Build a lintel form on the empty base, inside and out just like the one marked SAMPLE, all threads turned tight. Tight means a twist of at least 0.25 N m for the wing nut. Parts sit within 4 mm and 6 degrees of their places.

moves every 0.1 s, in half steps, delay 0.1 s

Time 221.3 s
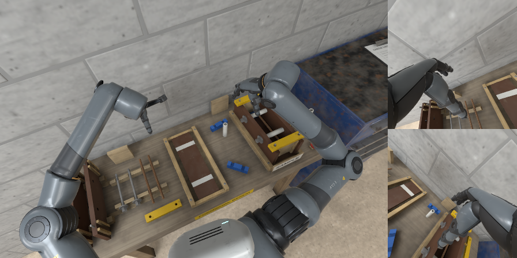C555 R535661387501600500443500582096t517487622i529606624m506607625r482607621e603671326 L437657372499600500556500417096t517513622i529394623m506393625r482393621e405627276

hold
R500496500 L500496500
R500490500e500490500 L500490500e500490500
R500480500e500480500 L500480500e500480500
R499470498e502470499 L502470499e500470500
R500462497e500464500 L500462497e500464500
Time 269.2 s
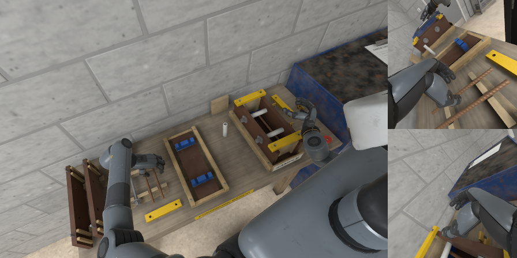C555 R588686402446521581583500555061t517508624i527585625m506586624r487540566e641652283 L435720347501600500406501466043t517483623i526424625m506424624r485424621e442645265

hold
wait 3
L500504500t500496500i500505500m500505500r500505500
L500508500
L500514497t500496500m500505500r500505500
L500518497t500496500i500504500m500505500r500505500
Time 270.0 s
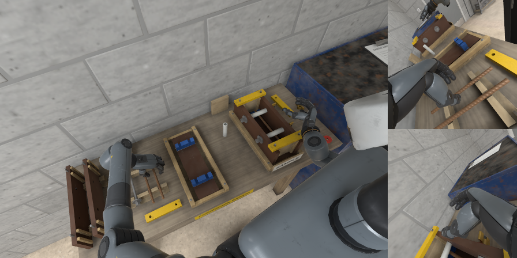C555 R588686402446521581583500555061t517508624i527585625m506586624r487540566e641652283 L435721347500600500406500466036t517480623i526428625m506428624r485428621e442646265

L502524499498500501500i500504500m500505500r500505500
L500526500t500497500i500504500m500505500r500505500
L500524500t500497500i500504500m500505500r500505500
L500520500t500496500i500504500m500505500r500505500
L500516500i500504500m500505500r500506500
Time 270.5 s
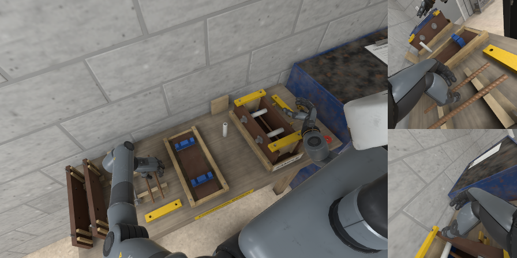C555 R588686402446521581583500555061t517508624i527585625m506586624r487540566e641652283 L435728346500600499406500466023t517475623i525434625m506436625r486436621e445647268

L500510500t500496500i500504500m500505500r501506500
L500504500t500496500i500505500m500505500r501506500
Lt500496500i500505500m500505500r501506500
L500500500t500496500i500505500m500505500r501506500
Lt500496500i500505500m500505500r500505500
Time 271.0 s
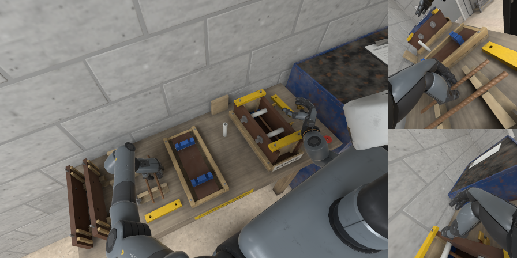C555 R588686402446521581583500555061t517508624i527585625m506586624r487540566e641652283 L435730346500600500406500466011t517469623i525441625m506443625r487445622e445647269

Lt500496500i500505500m500505500r500501499
Lt500501500i500505500m500501500
Lr500500499
Lt501492498i500504498m500503498r500501500
L499498498t501484495i499508496m500506497r500502499
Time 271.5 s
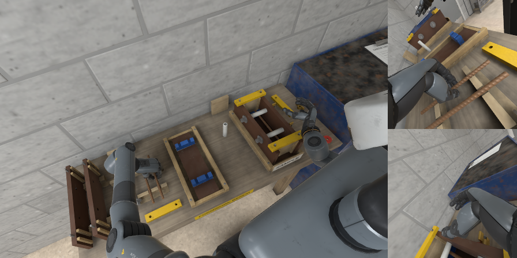C555 R588686402446521581583500555061t517508624i527585625m506586624r487540566e641652283 L435730346500600499406500466007t517469623i524445625m506445625r487446621e445647269

L499492498t502479493i499510495m500507497
L504482502i499510496r500503499
L512472503
L530462510m500506497r500502499
L550458518r500503499
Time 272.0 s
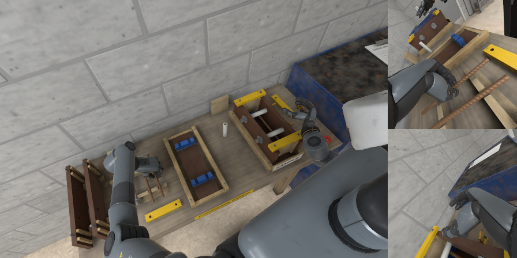C555 R588686402446521581583500555061t517508624i527585625m506586624r487540566e641652283 L438724347500600500406500466004t517466623i524445624m506446625r487447621e444647266

L571464525
L584470530e505506496
L594476533e509508506
L598482535e518512514
L600490535e525514521
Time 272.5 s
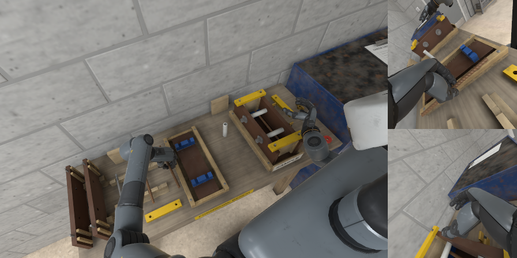C555 R588686402446521581583500555061t517508624i527585625m506586624r487540566e641652283 L458717355499600499406499466004t517466623i524445624m506447625r487447621e446650265

L595494535e526512525
L587500530
L571504525
L547506517
L527504510
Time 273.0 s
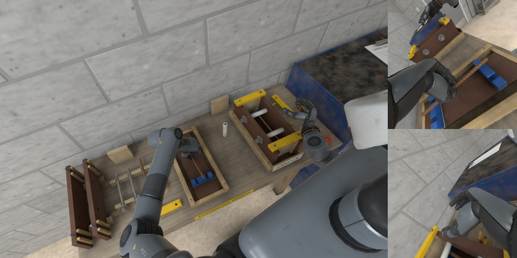C555 R588686402446521581583500555061t517508624i527585625m506586624r487540566e641652283 L483717363500600499406500466004t517466623i524445624m506447625r487447621e453653272

L512502503
L506502501
hold
L503498500
hold
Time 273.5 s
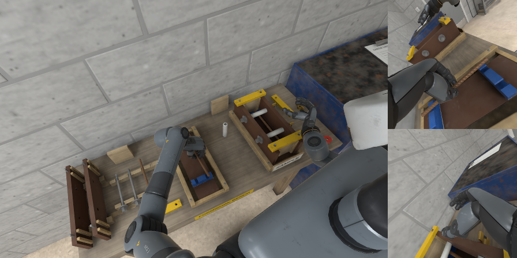C555 R588686402446521581583500555061t517508624i527585625m506586624r487540566e641652283 L484718364500600500406500466004t517466623i524445624m506447625r487447621e454653273

hold
hold
L499502498502502499500
L499506498503504500500
L500512500501506502500
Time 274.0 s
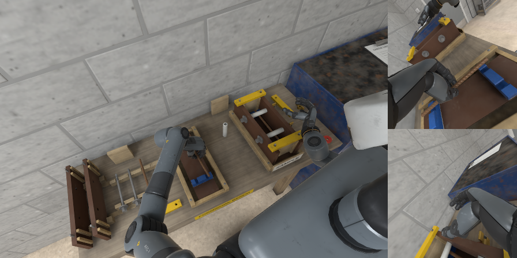C555 R588686402446521581583500555061t517508624i527585625m506586624r487540566e641652283 L484718364500600501405500468004t517466623i524445624m506447625r487447621e454653272

L501516502501506502500
L500518500504506502500
L502516499
L502514499
L500512500
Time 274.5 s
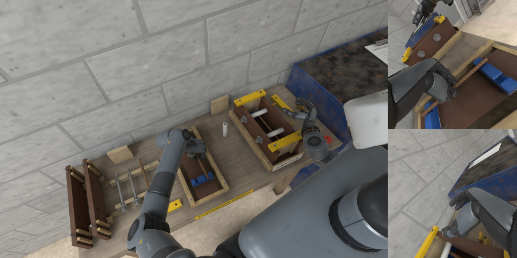C555 R588686402446521581583500555061t517508624i527585625m506586624r487540566e641652283 L485723364499600502404500471004t517466623i524445624m506447625r487447621e456654274

L500508500
L500504500
hold
hold
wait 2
L500500500t501486496i499507497m500505498
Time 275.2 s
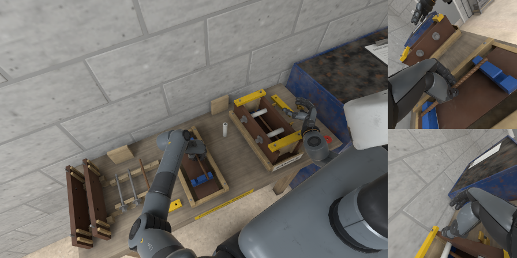C555 R588686402446521581583500555061t517508624i527585625m506586624r487540566e641652283 L485724364499600502404500471004t517466623i524445624m506447625r487447621e456654274

L500502500t500495499i500502499m500502499r500501500
Lt500501500i500499500m500499500r500499500
Lt500501500i500499500m500498500r500498500
Lt500502500i500498500m500498500r500497500
Lt500502500i500498500m500497500r500497500
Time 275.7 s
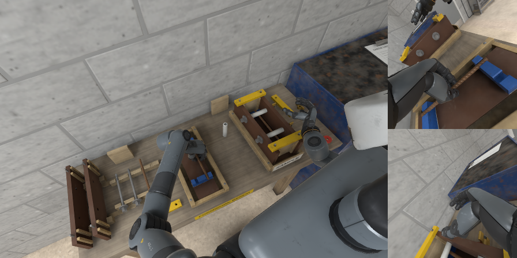C555 R588686402446521581583500555061t517508624i527585625m506586624r487540566e641652283 L485725364499600503404500471008t517468623i524443624m506445625r487446621e457654274

L499492498t500505500i501493500m500493500r499493500
L499482498t500510500i501488500m500486500r499485500
L493472498t500515500i502484500m500482500r498481500
L485466493t500511500i501487500m500486500
L468464486t500505500m500492500r499492500
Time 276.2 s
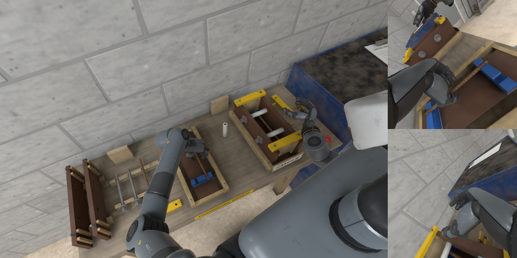C555 R588686402446521581583500555061t517508624i527585625m506586624r487540566e641652283 L483719363499600503404500471039t517482624i526427624m506426625r485426621e454653272

L449466481
L425474473499498498500
L412486468
L404496464497498500500
L404502464497498500500
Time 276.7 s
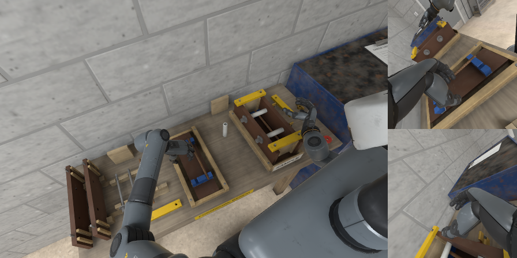C555 R588686402446521581583500556061t517508624i527585625m506586624r487540566e641652283 L462713356499600502405500470042t517483624i526424624m506424625r485424621e446649265

L402506465497498500500
L402510465
L404514464499498498500
L408518466499496498500
L419520470
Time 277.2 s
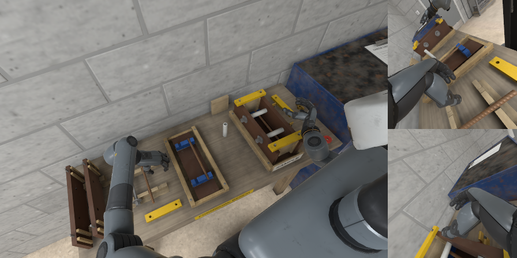C555 R588686402446521581583500555061t517508624i527585625m506586624r487540566e641652283 L433717345501600500405501468042t517483624i526424624m506424625r485424621e441645262

L433520477498498501500
L457518485
L476514491
L489506495
L496502498
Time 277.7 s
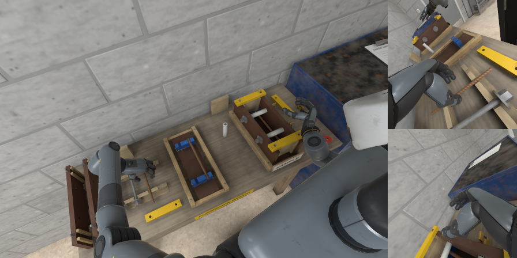C555 R588686402446521581583500555061t517508624i527585625m506586624r487540566e641652283 L425721342501600500406500467042t517483624i526424624m506424625r485424621e441643266

L497502500
hold
hold
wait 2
L502502499t500494500i500504500m500505500r500505500
L502506499
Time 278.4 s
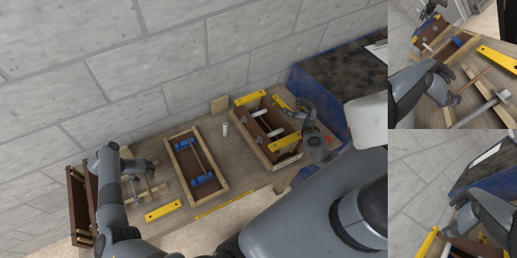C555 R588686402446521581583500555061t517508624i527585625m506586624r487540566e641652283 L424721342500600500406500467042t517483624i526424624m506424625r485424621e441643266

L500512500i500504500m500505500
L500516500500498500500t500496500i500504500m500505500r500504500
L500520500t500496500i500504500m500505500r500504500
L503524500t500496500i500504500m500505500r500504500
L501522502t500496500i500504500m500505500r500504500
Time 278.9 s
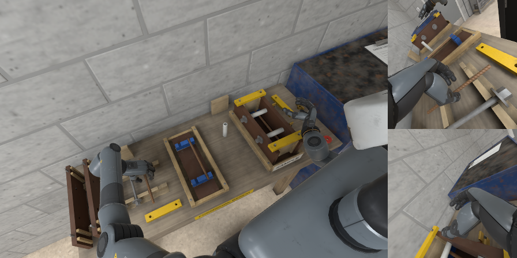C555 R588686402446521581583500555061t517508624i527585625m506586624r487540566e641652283 L424725342500600500406500466027t517475624i526431624m506432625r485431621e443644269

L500520500t500496500i500504500m500505500r500504500
L500514500t500496500i500504500m500506500r500504500
L500510500t500496500i500504500m500506500r500504500
Lt500496500i500504500m500506500r500504500
L500502500t500496500i500504500m500506500r500504500
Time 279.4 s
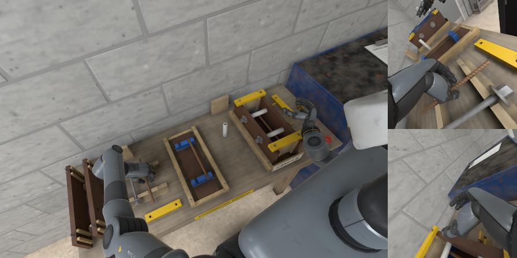C555 R588686402446521581583500555061t517508624i527585625m506586624r487540566e641652283 L425730342500600499406500466014t517469624i525437624m506441625r486437621e444644272

Lt500495500i500504500m500506500r500504500
Lt500501500i500504500m500506500r500504500
Li500505500m500501499r500505500
Li500505500r500505500
Li500505500r500505500
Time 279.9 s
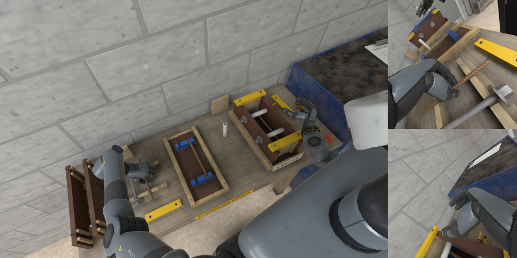C555 R588686402446521581583500555061t517508624i527585625m506586624r487540566e641652283 L425730342500600500406500466008t517469624i524444625m506445625r487445621e444644272

Lt500498500m500501500r500505500
L500496500t501490497i500503498m500503499r500505500
L500492500t501483495i500506497m500505498r500502499
L504482502t502478492i499509495m500506497r500503498
L512472503t502480493r500504498
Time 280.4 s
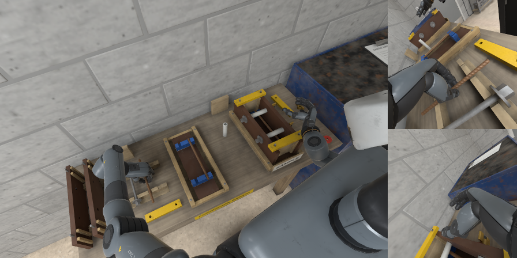C555 R588686402446521581583500555061t517508624i527585625m506586624r487540566e641652283 L425729342500600500406500466005t517467623i524445624m506446624r487448621e444644270

L529464509i499511496r500503499e484502465
L548460514
L569462523
L584468530
L594478533
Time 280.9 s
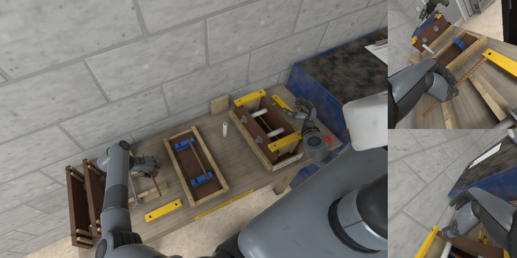C555 R588686402446521581583500555061t517508624i527585625m506586624r487540566e641652283 L438719346500600500406500466004t517466623i524445624m506447624r487448621e442646262

L595484535
L598488535
L594494533
L583500528
L568504525
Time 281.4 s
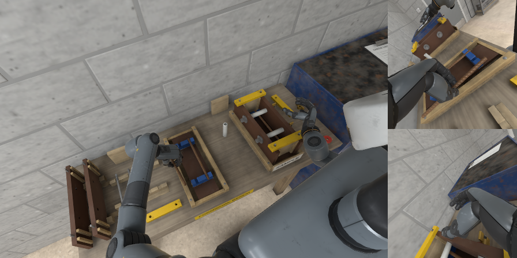C555 R588686402446521581583500555061t517508624i527585625m506586624r487540566e641652283 L466716356500600500406500466004t517466623i524445625m506447624r487448621e447651265

L545506517
L527504510
L514502505
L506502501
hold
